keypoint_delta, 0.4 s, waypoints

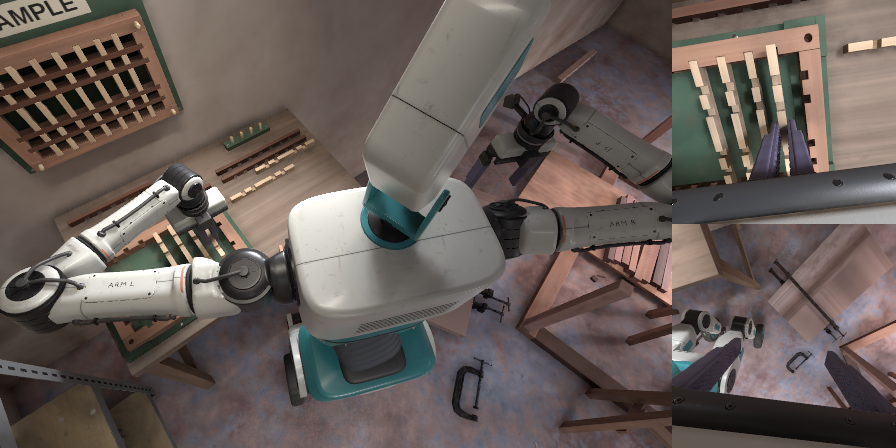R 453 690 512, 0 100 0, 97 0 24, 128. L -261 870 418, 0 100 1, 78 0 62, 11. Base. Camera 1729, 8 87 48, 100 -9 0

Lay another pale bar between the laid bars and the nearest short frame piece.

R500500500 L500509501491500493508500506 B500500500
